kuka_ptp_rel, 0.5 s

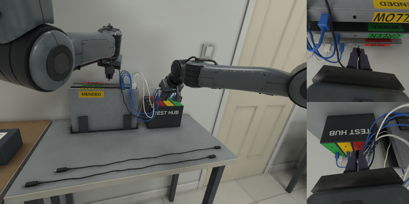R joints -2 9 -33 97 25 -54 2, 503 -120 178, 64 1 -77, -11 99 -8, 10. L joints 11 5 -25 94 19 -66 -3, 597 139 260, 62 1 -78, 12 99 11, 10. Torso joints 641. Base. Camera -144 156 405, 89 -30 -35, -29 -95 10

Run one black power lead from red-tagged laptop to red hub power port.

R: PTP_REL {A1 -0.90, A2 -2.19, A3 1.08, A4 -2.68, A5 1.02, A6 8.17, A7 4.52}
R: GRIP(0.0)
L: PTP_REL {A1 -0.53, A2 -3.33, A3 1.82, A4 -3.84, A5 1.50, A6 9.62, A7 4.61}
L: GRIP(0.0)
